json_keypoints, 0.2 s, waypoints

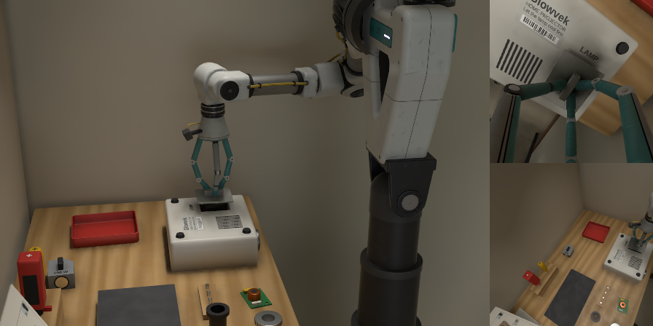R 301 -499 132, 0 0 -100, 6 -100 0, 14, tips 0 -14 200, 10 7 199, -12 6 199. Base. Camera 479 1211 888, -14 -92 -37, -99 15 0
{"arm": {"points": [300.8, -499.0, 251.5, 300.0, -482.3, 131.5, 301.9, -515.9, 131.5], "thumb": [0.0, -14.2, 200.2], "index": [10.1, 6.9, 199.3], "middle": [-11.7, 6.2, 199.4]}, "base": [0.0, 0.0, 0.000]}

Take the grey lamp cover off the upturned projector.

{"arm": {"points": [303.2, -480.1, 252.2, 301.9, -468.7, 132.3, 303.0, -489.1, 132.1], "thumb": [0.0, -6.9, 198.0], "index": [6.9, 2.3, 197.8], "middle": [-8.7, 1.7, 197.8]}, "base": [0.0, 0.1, 0.000]}
